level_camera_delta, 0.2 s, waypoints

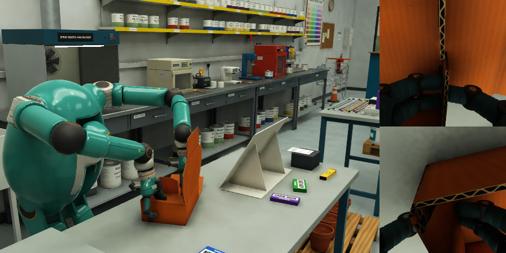R -109 615 1240, 22 97 -5, 36 -4 93, 21, tips 0 -15 126, 12 20 128, -12 26 144. L 4 604 1462, 12 99 -3, 25 0 97, 0, tips 0 9 128, 12 -6 129, -12 -6 129. Base. Camera 1438, 0 23 97, 100 -1 0

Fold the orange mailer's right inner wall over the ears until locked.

R501502497496494496479t500508494i500482494m500487479 L499511503501500501500t500488494i500509495m500509496 B500500500
